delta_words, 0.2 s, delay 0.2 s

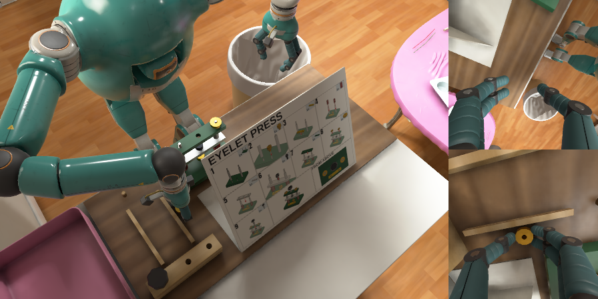R -109 870 336, 1 100 0, -48 1 88, 24, tips 0 -21 145, 12 21 146, -12 21 146. L 137 686 680, 0 100 0, -86 0 52, 46, tips 0 32 145, 12 -31 146, -12 -31 146. Base. Camera 900, 0 86 51, 100 -1 0

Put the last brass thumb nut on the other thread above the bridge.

R right 0 close 17t500509498i500495499m500495499 L open 1t500499500i500500500m500500500
